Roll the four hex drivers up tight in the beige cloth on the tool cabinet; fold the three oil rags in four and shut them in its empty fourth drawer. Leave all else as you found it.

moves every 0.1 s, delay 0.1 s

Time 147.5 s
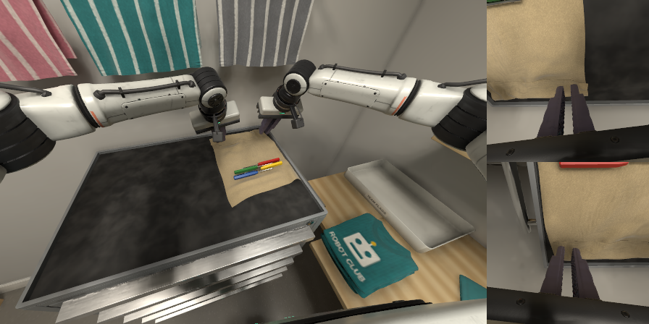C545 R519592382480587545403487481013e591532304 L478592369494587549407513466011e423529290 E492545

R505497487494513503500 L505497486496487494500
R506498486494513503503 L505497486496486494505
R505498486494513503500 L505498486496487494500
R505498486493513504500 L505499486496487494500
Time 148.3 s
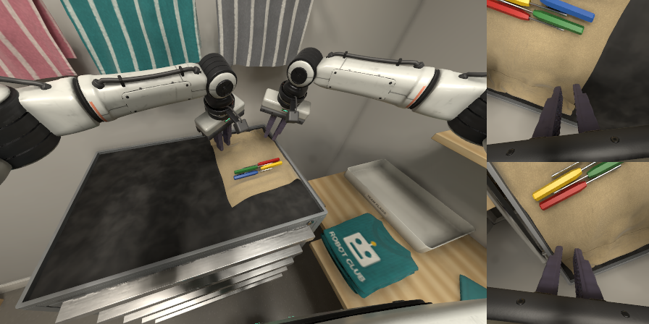C545 R524590370487593534406478524019e593529303 L483589357493593536432522430019e425528291 E492545

R505500485493513502500 L506501485496487495500
R505501484494513502500 L507500484495486495500
R505500483495514501500 L508500483495486496500
R505500481494514500503 L508501482495486497503
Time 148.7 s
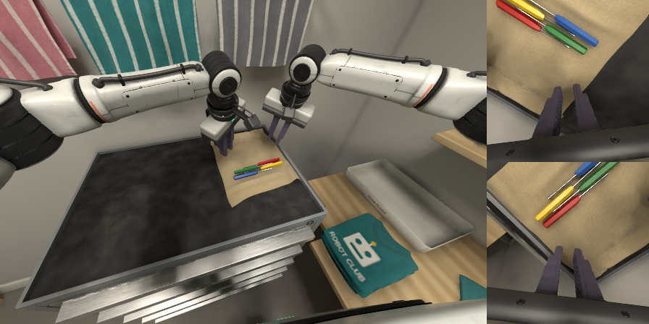C545 R526589364489596527414477545019e595528302 L486589350494595529450523416019e426529291 E492545

R505501480494513500500e502493498 L509502481495486497500
R505502479494513500500e504494497 L510502480495486497500
R505502478494514500500 L511502479495486498500
R504502477494514500500 L511502479495486498500
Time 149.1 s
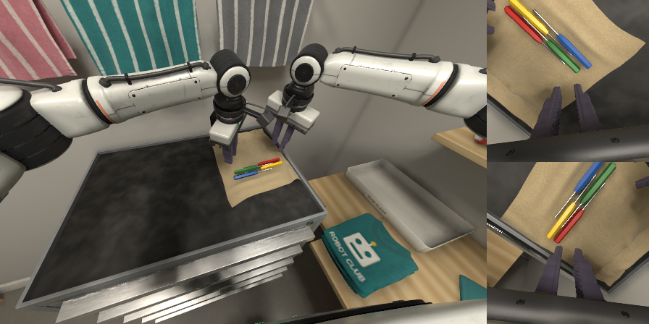C545 R529590354495598520427482566022e597526301 L491590341494598520473518405022e430529291 E492545

R503502477494514500500 L511502479496486497500e506498501
R503502477494514500500 L511502479496486497500
R504503478494513500500 L511503481495486497503
R503503479494513500503 L511504481495486497500
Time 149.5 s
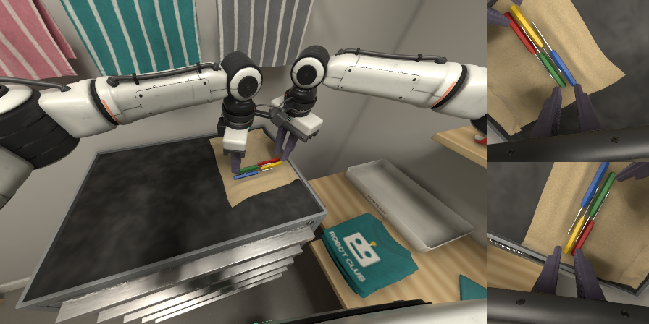C545 R531591344498599513443489581022e598526300 L496591331494599512495512401022e432530292 E492545

R503504481494514499500 L510504483495486497500
R502504482494514500500 L509504484495486497500
R502504484494513500500 L508504486495486497500
R503505487494513500500 L508505487495487497500
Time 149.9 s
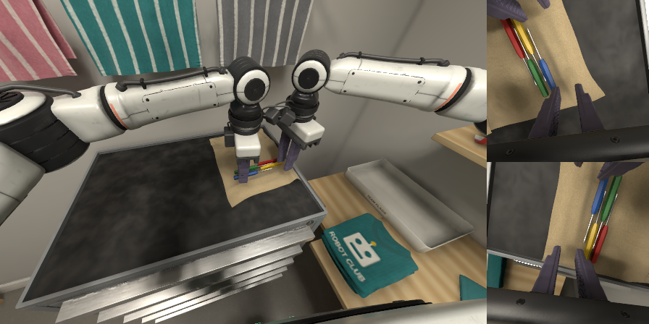C545 R532592335500600504461496592025e599527299 L500593324497600504517505402025e433532292 E492545

R502510490496509500500 L506510490497491498500
R501515493e502502499 L505514493499496499500
R501514495e502502499 L503514496
R501509498500500500500 L501510498
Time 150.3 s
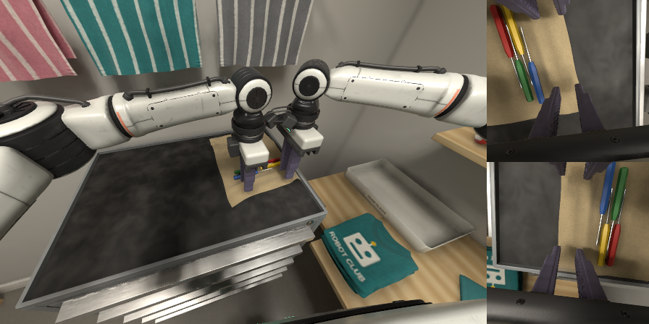C545 R532596332500600499471501596025e600528299 L502597320499600500528500404025e433535292 E492545

R500505499 L500505499
hold
hold
hold
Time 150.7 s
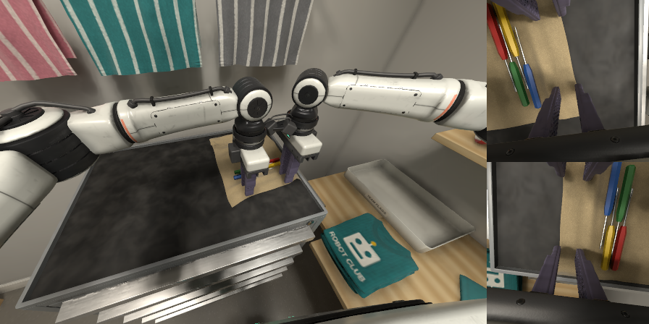C545 R533599331500600499471501596025e600529299 L503599320499600500528500404025e433536292 E492545

R501501501 L500501501
R501502501 L500502501
R500505501 L500505500
R500507501 L500507500500499499500
R500508500 L500508501
